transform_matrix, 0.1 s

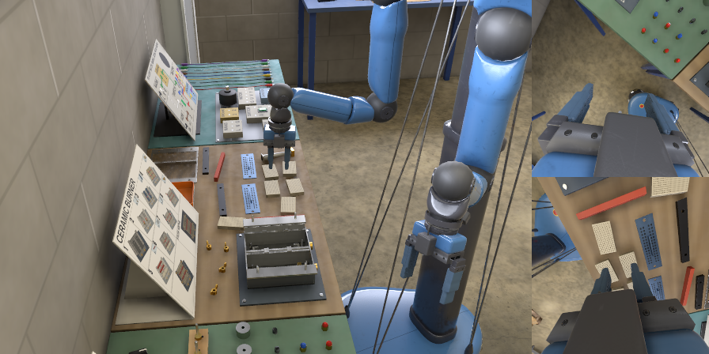R 376 -263 952, 5 4 -100, 90 -43 3, 38. L 349 416 1051, 24 18 -96, 18 -97 -14, 94. Base. Camera 932 1017 1841, -31 -77 -56, -92 39 -2
right matrix: 0.431 0.901 0.052 0.376 0.901 -0.433 0.040 -0.263 0.058 0.030 -0.998 0.952; gripper: 0.038
left matrix: 0.955 0.180 0.235 0.349 0.139 -0.974 0.178 0.416 0.261 -0.137 -0.956 1.051; gripper: 0.094
base: 0.000 0.000 0.000

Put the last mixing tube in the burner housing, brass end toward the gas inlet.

right matrix: 0.662 0.748 0.041 0.353 0.748 -0.663 0.023 -0.317 0.044 0.016 -0.999 0.944
left matrix: 0.955 0.180 0.235 0.349 0.139 -0.974 0.179 0.416 0.261 -0.138 -0.956 1.050
